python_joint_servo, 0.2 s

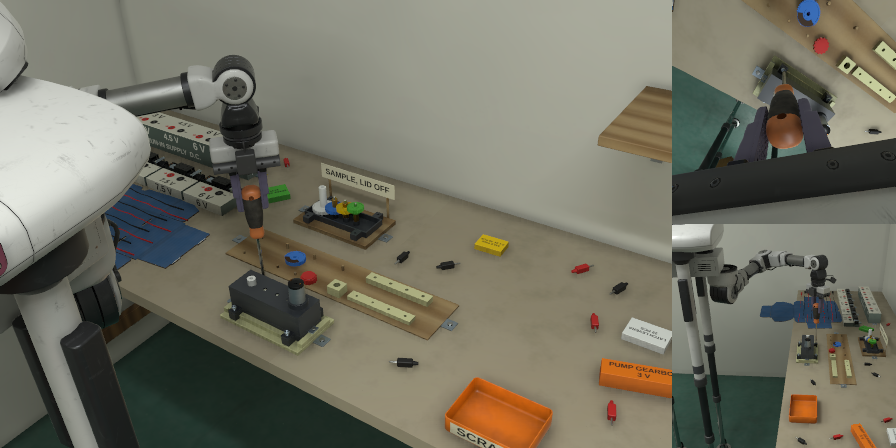R joints -64 100 79 116 76 95 89, 667 35 210, -1 -1 -100, 62 -79 1, 31. Torso joints 644. Camera -229 -677 892, 72 44 -55, 49 -87 -6
arm.servo_j([-1.119, 1.739, 1.383, 2.016, 1.323, 1.658, 1.551])
arm.gripper.move(0.031)
torso.move(0.644)

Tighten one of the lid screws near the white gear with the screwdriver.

arm.servo_j([-1.124, 1.791, 1.413, 2.013, 1.293, 1.608, 1.033])
arm.gripper.move(0.022)
